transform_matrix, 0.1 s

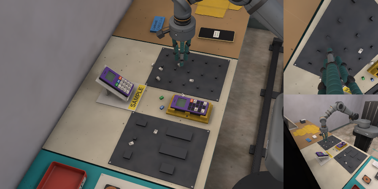R 528 -282 817, 0 0 -100, -98 22 0, 28. Camera 265 735 1830, 27 -59 -76, -94 -34 -7
matrix: -0.218 -0.976 0.001 0.528 -0.976 0.218 0.002 -0.282 -0.002 -0.001 -1.000 0.817; gripper: 0.028

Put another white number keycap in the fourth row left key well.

matrix: -0.218 -0.976 0.002 0.528 -0.976 0.218 0.001 -0.282 -0.002 -0.002 -1.000 0.810
